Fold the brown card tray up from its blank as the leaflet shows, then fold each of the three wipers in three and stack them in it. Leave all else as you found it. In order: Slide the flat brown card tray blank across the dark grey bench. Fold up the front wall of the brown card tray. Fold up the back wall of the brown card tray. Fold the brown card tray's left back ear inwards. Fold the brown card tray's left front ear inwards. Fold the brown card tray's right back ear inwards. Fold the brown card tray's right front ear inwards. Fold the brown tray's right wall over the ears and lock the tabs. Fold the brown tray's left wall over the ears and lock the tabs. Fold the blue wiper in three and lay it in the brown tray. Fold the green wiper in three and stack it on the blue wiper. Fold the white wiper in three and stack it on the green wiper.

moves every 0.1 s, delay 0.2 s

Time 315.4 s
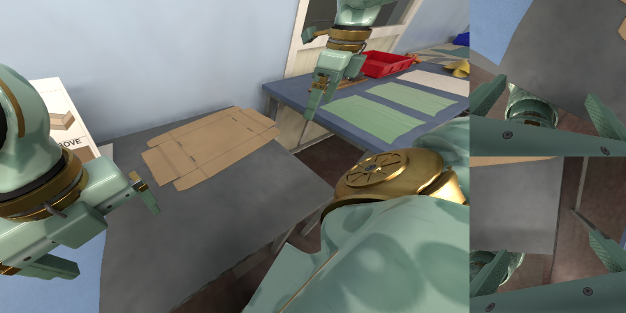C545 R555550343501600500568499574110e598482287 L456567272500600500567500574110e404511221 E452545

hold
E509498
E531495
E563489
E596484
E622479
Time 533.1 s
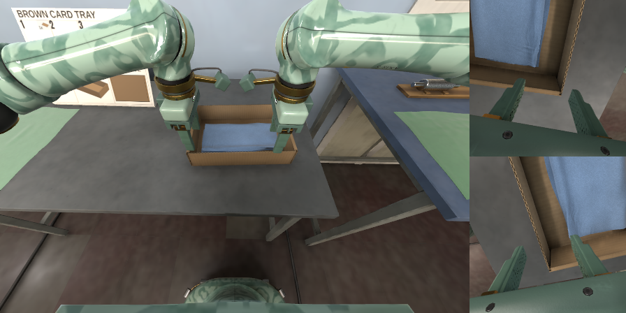C554 R528578318499600499503501600062e596521295 L474576320500600500497500400062e407534296 E500554

B500520500
B500525500
B500530500
B501536500
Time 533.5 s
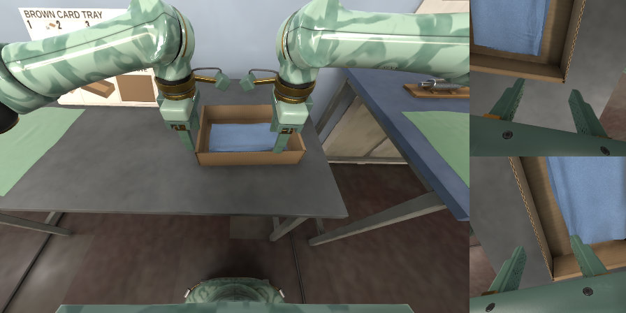C554 R528578318499600499503501600062e596521295 L474576320500600500497500400062e407534296 E500554

B501541501
B500546501
B500550500
B500554500
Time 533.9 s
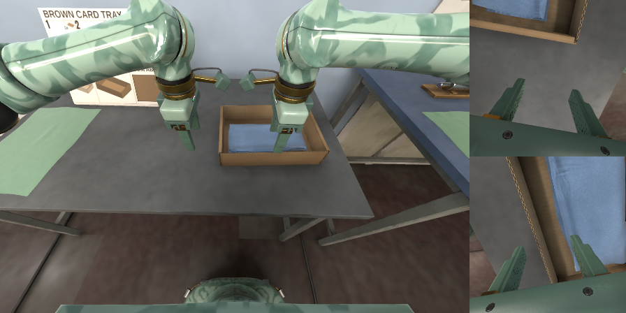C554 R528578318499600499503501600062e596521295 L474576320500600500497500400062e407534296 E500554

B500559501
B501561501
B501564500
B500567500
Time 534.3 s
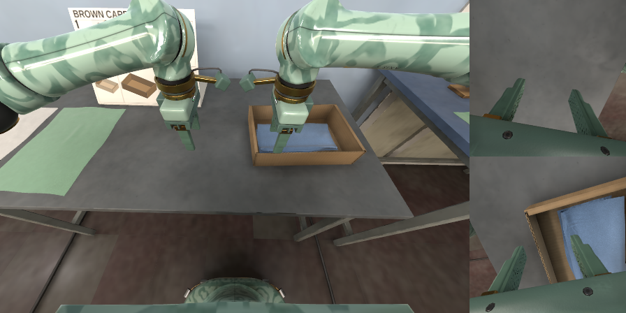C554 R528577318500600499503501600062e597521295 L475576320500600500497500400062e407534296 E500554

B500568501
B501570501
B501570500
B500571500
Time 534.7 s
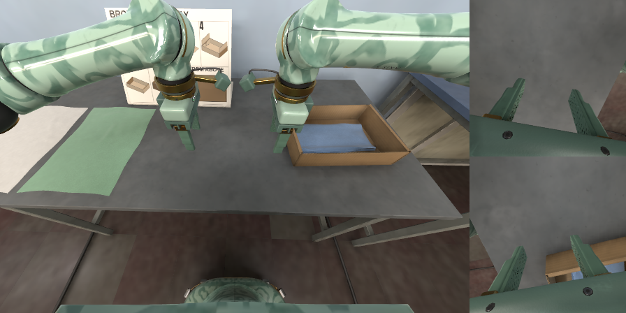C554 R528577318499600499503501600062e596521295 L474576320500600500497500400062e407534296 E500554

B500572501
B500572501
B501570501
B501568500
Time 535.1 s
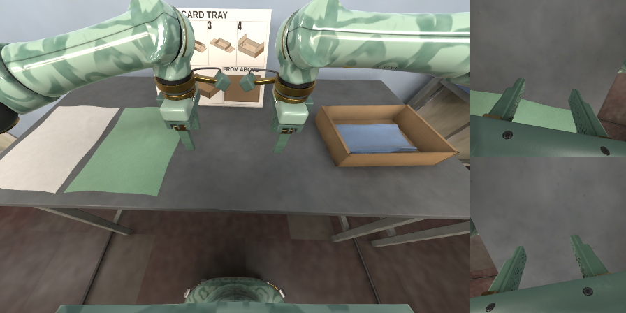C554 R528578318500600499503501600062e597521295 L474576320500600500497500400062e407534296 E500554

B500567500
B500564501
B501561501
B501559500
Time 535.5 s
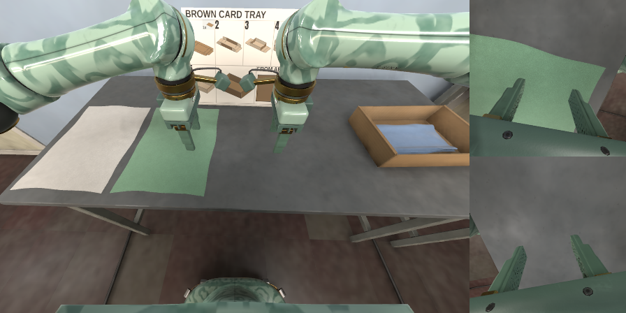C554 R528577318500600499503501600062e597521295 L475576320500600500497500400062e407534296 E500554

B500554500
B500550501
B500547501
B500542500
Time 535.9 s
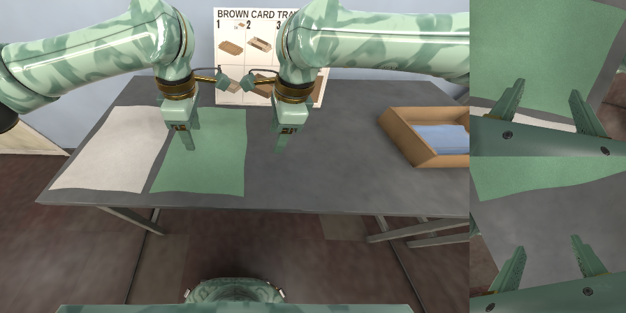C554 R528578318500600499503501600062e596521295 L474576320500600500497500400062e407534296 E500554

B500537500
B500531500
B501526500
B501520500
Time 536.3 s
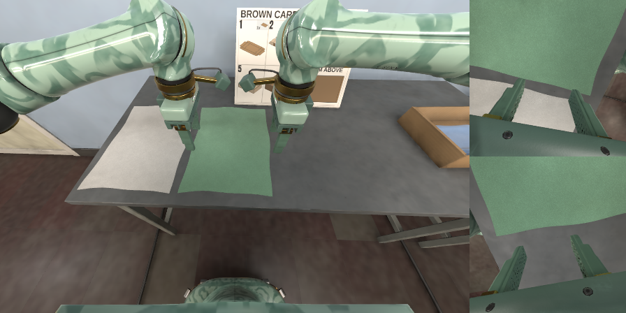C554 R528578318500600499503501600062e597521295 L475576320501600500497500400062e407534296 E500554

B500515500
B500509501
hold
hold
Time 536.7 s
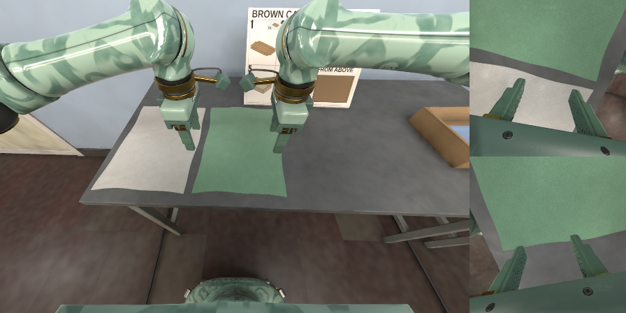C554 R529577318500600499503501600062e597521295 L475576320501600500497500400062e407534296 E500554

hold
hold
R500500499 L500500499
R502504500 L502504500
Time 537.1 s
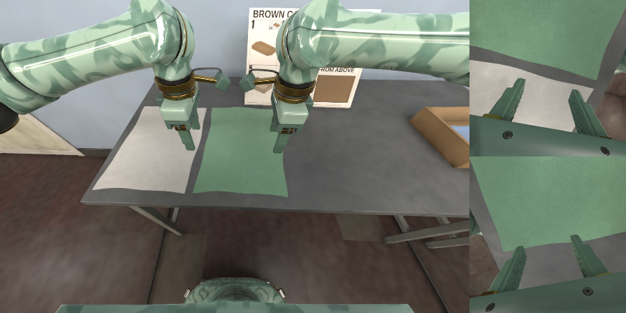C554 R528578318500600499503501600062e596521295 L474576320500600500497500400062e407534296 E500554

R503508500 L504508500
R504512500 L505512500
R504514500500501500500 L505514500
R505516499 L506516500500501500500
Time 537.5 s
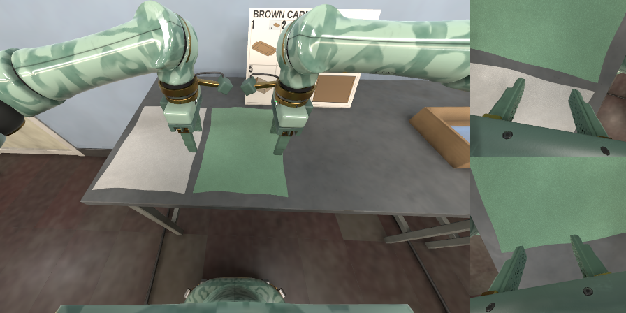C554 R530581319500600499503501600062e597523295 L476580320500600500497500400062e408536297 E500554

R505517499 L507517500
R506517500501501500500 L507517500
R505516500 L506516500
R505516499 L506516500
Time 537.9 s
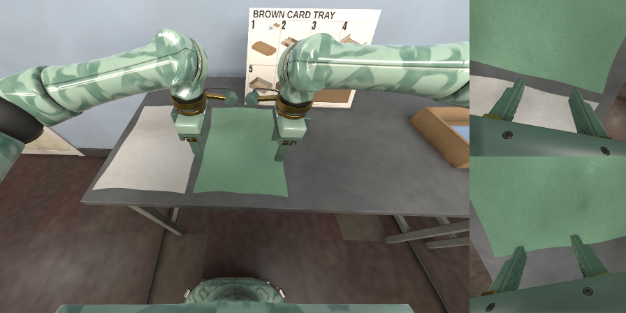C554 R532589319500600500504500600062e599528294 L479587320500600499496499400062e411541298 E500554

R505515500 L506515500501501499500
R504513500 L506513500
R503510500500501500500 L504510499
R502508499 L502508499500500500500
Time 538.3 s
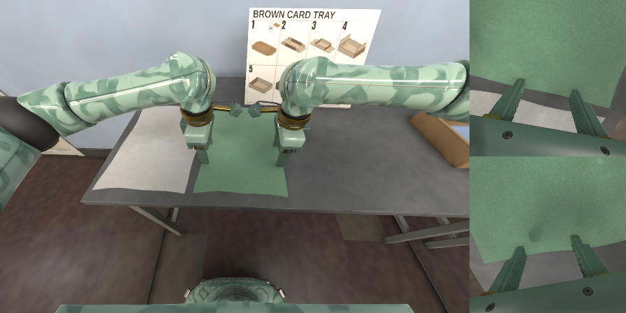C554 R534596319500600500505500600062e601533294 L481594321501600500495500400062e413547298 E500554

R500507499 L501507499
R500507499 L500507500
R500506500 L500506500
R500505500 L500505499
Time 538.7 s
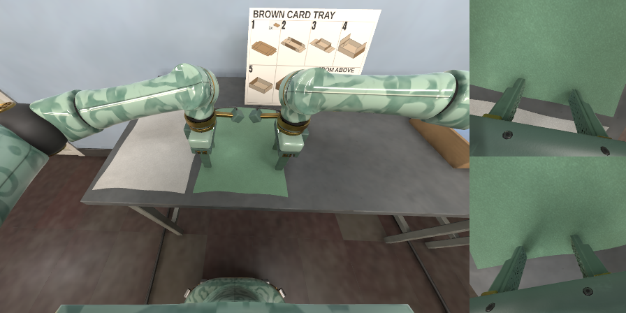C554 R534599319500600500505500600062e601535294 L482598321501600500495500400062e413549298 E500554

R500504499 L500504499
R500504499
L500502500
R500504499500500500490 L500502500500500500490
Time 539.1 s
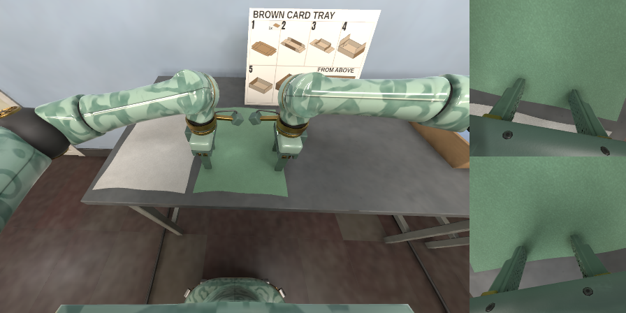C554 R534600319500600500505500600062e601536294 L482599321501600500495500400062e413551298 E500554

R500504499500500500490 L500502500500500500490
L500502500500500500494
R500504500500500500504 L500502500500500500504
R500504500500500500497 L500502500500500500494
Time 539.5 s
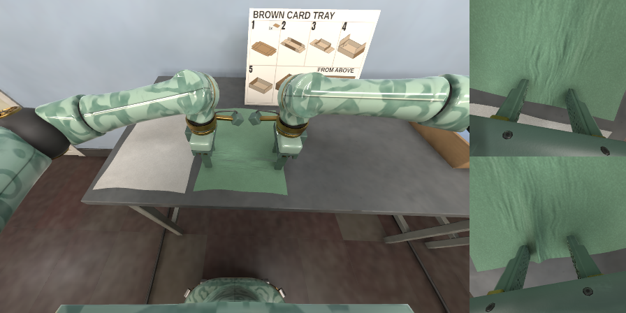C554 R534600319500600500505500600053e601536294 L482599321501600500495500400054e413551298 E500554

hold
hold
hold
R500504499500500501492 L500502500500500500494
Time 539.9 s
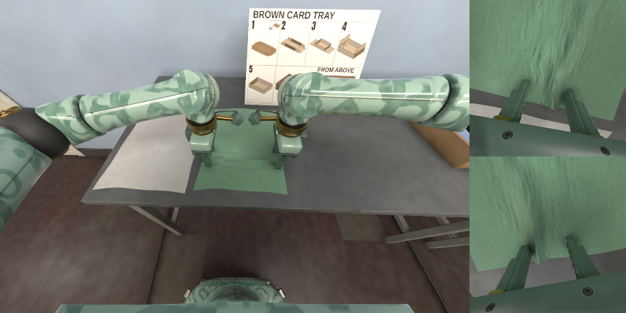C554 R534600319500600500505500600050e601536294 L482599321501600500495500400048e413551298 E500554

hold
R500504500500500500495 L500502500500500500494
hold
R500504500500500500493 L500502500500500500494
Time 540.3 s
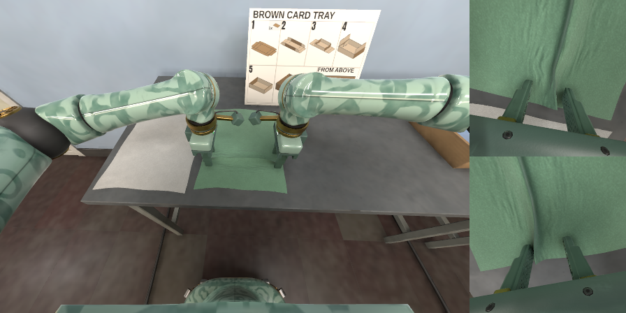C554 R534600319500600500505500600038e601536294 L482599321501600500495500400037e413551298 E500554

hold
R501504499500500500494 L500502500500500500494
hold
R500504500500500500494 L500502500500500500494
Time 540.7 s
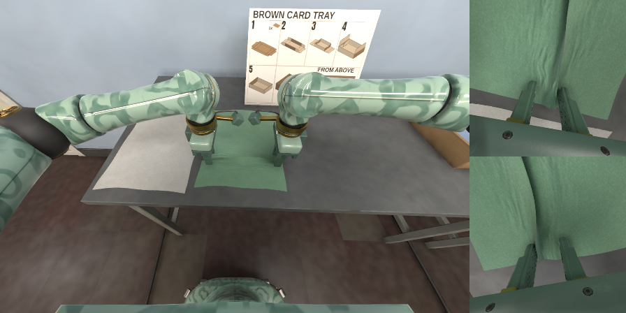C554 R534600319500600500505500600026e601536294 L482599321501600500494500400025e414550298 E500554

hold
R501504500500500500493 L500502500500500500493
hold
R501504500500500501496 L500502500500500500495
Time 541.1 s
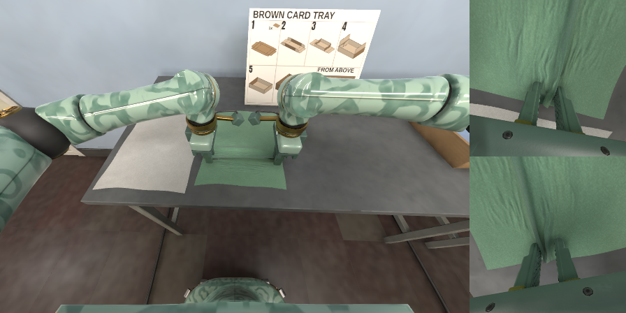C554 R534600319500600500505500600013e601536294 L482599321501600500494500400014e414550298 E500554

hold
R500504499500500500496 L500502500499500500497
hold
R501504500500500500504 L499502500500499500504
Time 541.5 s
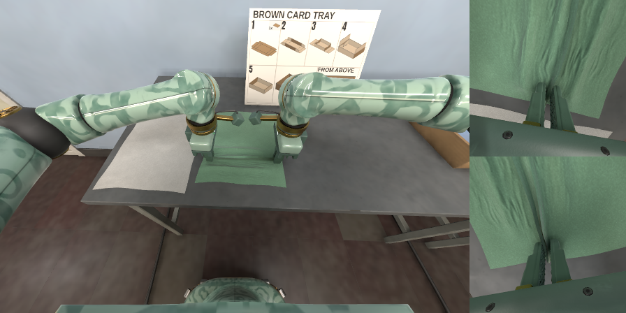C554 R534600319499600500505500600003e601536294 L482599321501600500494500400003e414550298 E500554

R501504500500500500495 L499502500500499500495
L500502500500500500500e500505499
hold
hold
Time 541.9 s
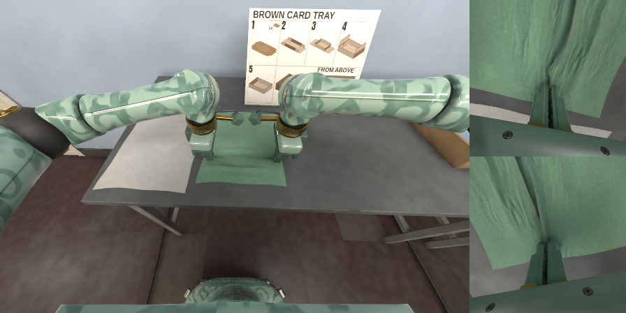C554 R534600319499600500505500600003e601536294 L482599321501600500495500400002e414551298 E500554

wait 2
R500498500 L500496500
R500492500 L500490501
R500486500 L500485502
R500482500 L500483502501500500500
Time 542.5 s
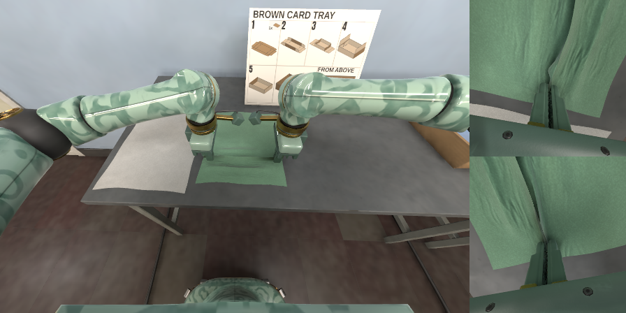C554 R534600319499600500505500600003e601535294 L482598321501600500495500400002e414549298 E500554

R500481502502500499500 L500481503502500500500
R500480504503500499500 L500480504503500500500
R500479504503500500500 L500479505503500500500
R501478505504500500500 L500477505504500500500
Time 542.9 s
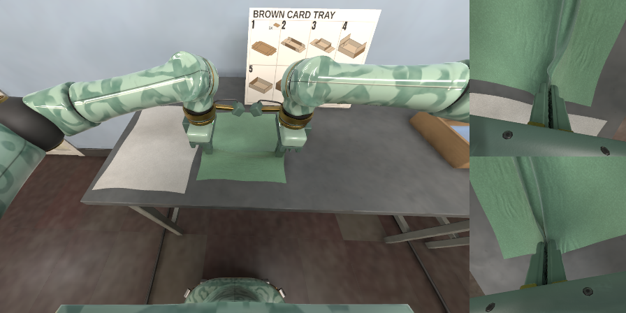C554 R534592320500600502505498600003e601530293 L482590322501600502495502400002e414544299 E500554

R501477506504500500500 L500476505505500500500
R501475506504500500500 L500476506505500500500
R501474506505500499500 L500475506504500500500
R500474506505500499500 L500473506504500500500e501486500
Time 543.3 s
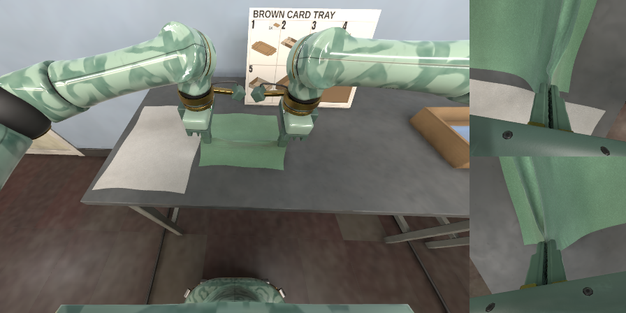C554 R535582322500600508505492600003e602524292 L482580325501600509495509401002e414536299 E500554

R500473504504500500500 L499472504505499500500
R500473503504499500500 L499473502504499500500
R500472502504499500500 L500472501504499500500
R501472502504499499500 L500471500504499500500
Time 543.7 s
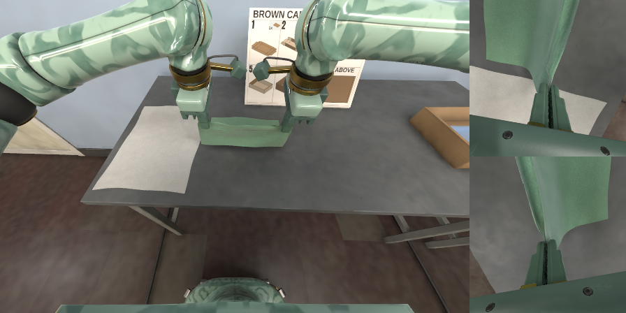C554 R535570325500599515505485599003e602517291 L482568327501599515495515401002e414529299 E500554

R501471502504499499500 L500471500504499500500
R500471502504499500500 L500471500504499500500
R500472502504498500500 L500472499504498500500
R500472502504498500500 L499472499504498500500
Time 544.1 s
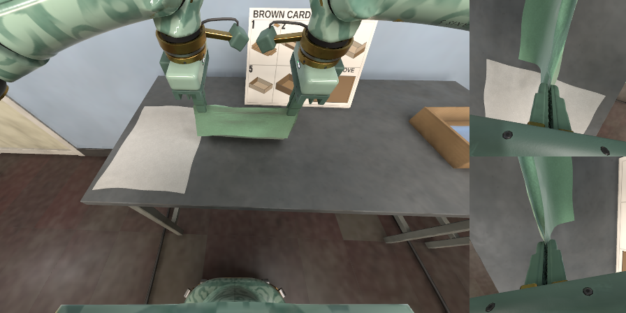C554 R535557326500598521503479598003e601510288 L482556327501598521497521402002e414519297 E500554

R500473502504499500500 L499472500503499500500
R500473501504499499500 L500473500503499500500e503485496
R501473500503499499500 L500474498503499500500
R500474498503499500500 L499475495503498500500
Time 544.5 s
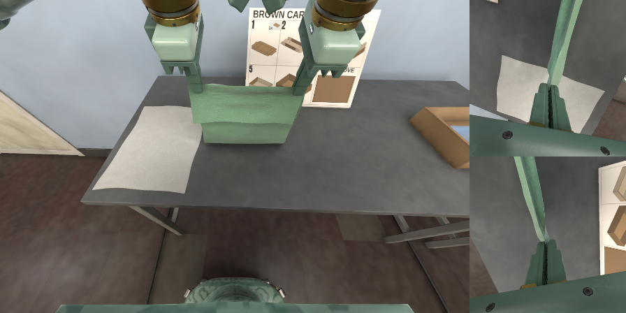C554 R535545327500596527501473596003e600504286 L482543327501596526499526404002e415511295 E500554

R500476497 L499475495
R500477498502499500500 L500476495502499500500
R500478498502498500500 L500479496502499500500
R501479498502499500500 L500480496502498500500
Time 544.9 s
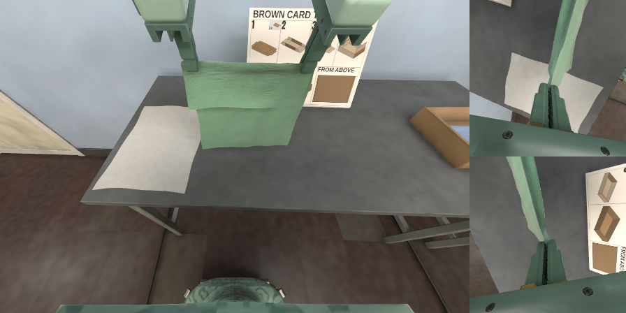C554 R535534327499595530500470595003e600498283 L482532326500595530501530405002e416503292 E500554

R500481498502499500500 L500480496502499500500
R500482498502499500500 L499482496502499501500
R500484498502499500500 L499485497502499501500
R500487498 L500487497
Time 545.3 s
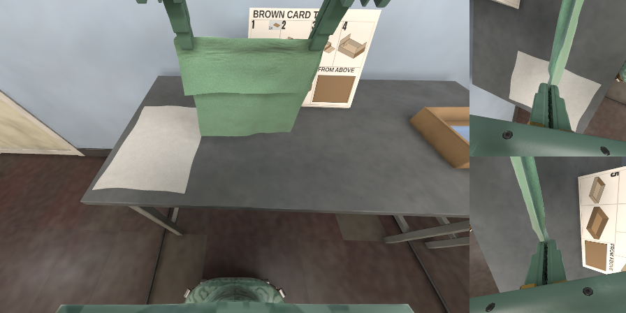C554 R535525326498595533497467594003e599494281 L482523324500595533503533405002e417496289 E500554

R501492499 L500492498
hold
hold
hold
